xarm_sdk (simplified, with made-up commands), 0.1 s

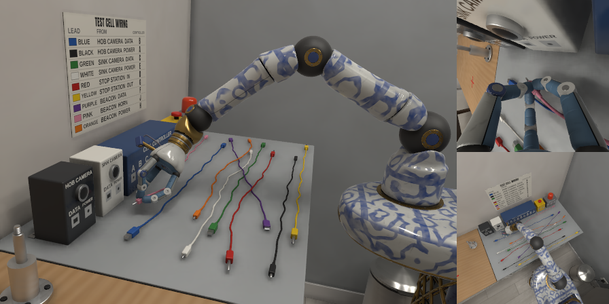R 699 244 42, 30 68 -67, -27 -61 -74, 3, tips 0 -6 140, 9 1 142, -12 0 143. Base. Camera 317 962 433, 23 -92 -32, -96 -26 7
arm.set_servo_cartesian([698.6, 244.5, 42.0, -132.0, 0.0, -23.5])
arm.set_gripper_position(16)
arm.move_thumb(0.0, -6.4, 140.1)
arm.move_index(9.1, 1.0, 142.0)
arm.move_middle(-12.5, 0.3, 143.0)
base.move(0.0, 0.0, 0.0)

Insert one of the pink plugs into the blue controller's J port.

arm.set_servo_cartesian([697.9, 245.0, 57.6, -132.0, 0.0, -23.5])
arm.set_gripper_position(110)
arm.move_thumb(0.0, 8.7, 129.4)
arm.move_index(-18.6, -11.4, 118.9)
arm.move_middle(17.6, -10.5, 119.2)
